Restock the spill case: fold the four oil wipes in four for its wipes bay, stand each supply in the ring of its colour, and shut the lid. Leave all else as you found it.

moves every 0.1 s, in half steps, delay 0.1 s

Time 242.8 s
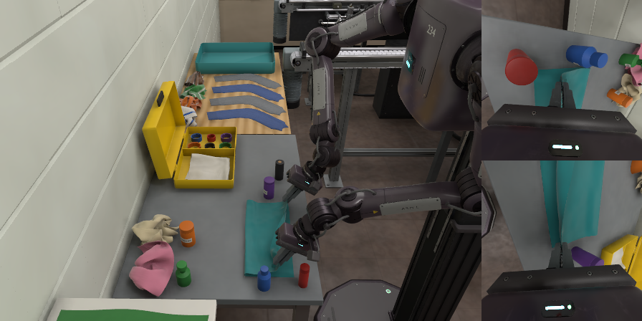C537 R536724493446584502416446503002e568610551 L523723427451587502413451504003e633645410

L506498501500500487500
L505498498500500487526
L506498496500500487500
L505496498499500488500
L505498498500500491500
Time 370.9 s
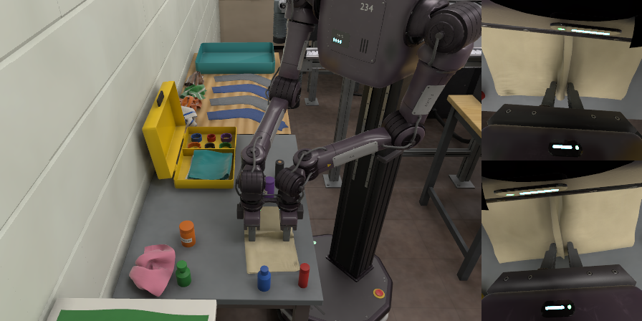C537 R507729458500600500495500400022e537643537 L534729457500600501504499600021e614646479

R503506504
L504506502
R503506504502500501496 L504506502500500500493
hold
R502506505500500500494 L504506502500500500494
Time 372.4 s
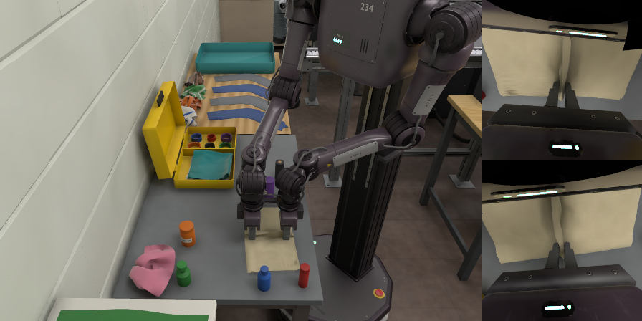C537 R507729458499600500496500400010e537643537 L534729457500600500504500600011e614646479

R503486508501500498500 L504484502
R502470505 L501472503
R503460504 L499462502
R502456501 L499456502
R500456500 L499456502
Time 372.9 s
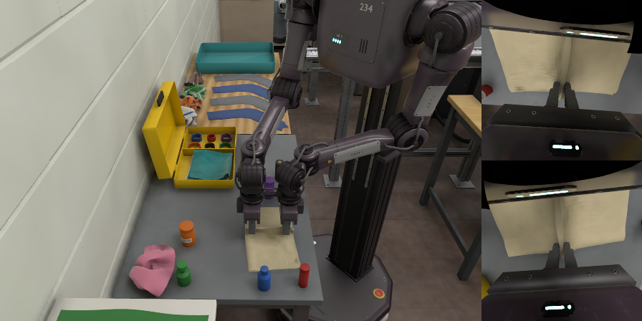C537 R507722459500600500496500400010e539644539 L533722457500600500504500600010e616647477

R500458500 L498458499
R497458501 L496458500
R497458501 L495458502498502499500
R496458503497504501500 L496458500497504501500
R494458504496508500500 L495456497496508500500
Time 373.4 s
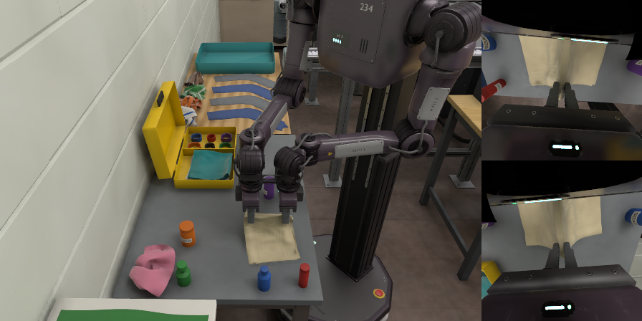C537 R506711458500600500495500400010e542645540 L532711457500600499505501600010e618648470

R491458504495512502500 L492458498496512500500
R489458508495514502500 L487458495495514502500
R488458510495514502500 L485458494493514501500
R487460509493512501500 L487462495493514501500
R488466510493514501500 L487466495493514501500
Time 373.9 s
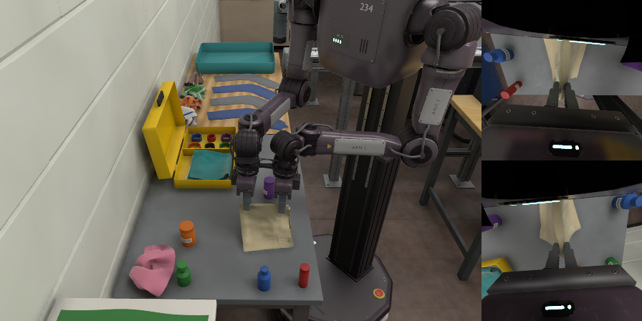C537 R503699460499600494484494402010e546646542 L529699456499600493517507598010e616647459

R488470510495516502500 L485468494495516502500
R488472510495518502500 L483470494494518504500
R489474512494520504500 L484474496494518504500
R491476513494520504500 L483478498494520504500
R488478514494520504500 L483478498492520503500
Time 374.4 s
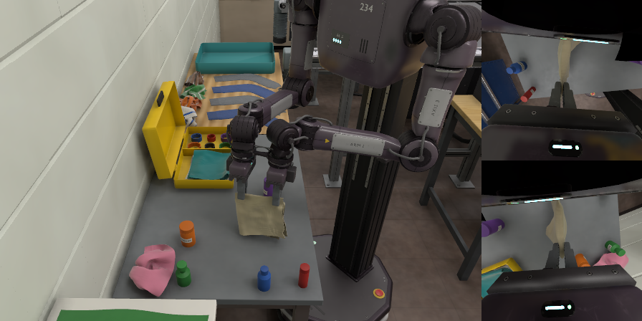C537 R499691463495599488467487406010e549647544 L524691454495599488533513594004e614646453

R488480514492520503500 L482478495492520503500
R488480514492520503500 L480480494494520504500
R489482512494520504500 L480480494494520504500
R487480512493520505500 L480480494494520504500
R488480510493520505500 L478480495494522504500
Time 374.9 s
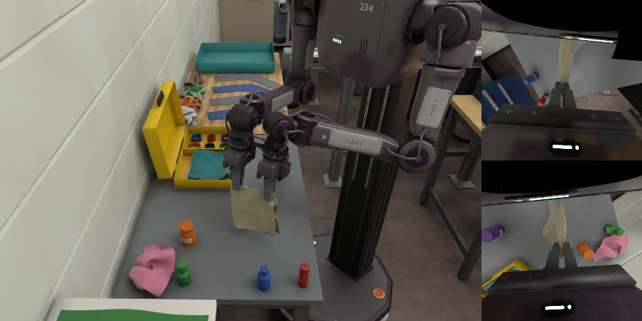C537 R496686466489598483450480415010e551647549 L518686453489598483550520584004e611645450

R488480510494520504500 L476478494493520505500
R485478508494520504500 L476478494493520505500
R484478505495522504500 L474478494493520505500
R484478505495522504500 L472478493495520506500
R483478507495520506500 L471478492495520504500
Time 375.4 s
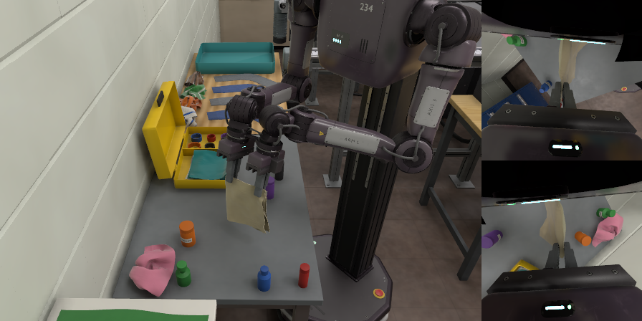C537 R491680468482596480435473428010e549648553 L511680451481596479564528571004e608644448

R483478507495520506500 L470478493495520504500
R484480505495518504500 L471480494495518506500
R485482503495514504500 L476482494495516504500
R490486502496512503500 L482486495498512504500
R495490502499508502500 L488490496498508504500
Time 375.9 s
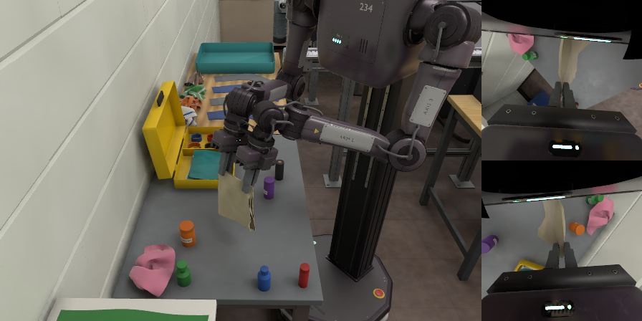C537 R486675469474594479426467441010e544647557 L502675449474594479574533558004e604643450

R499494502499504502500 L496494498
R502498501
L502498501
hold
hold
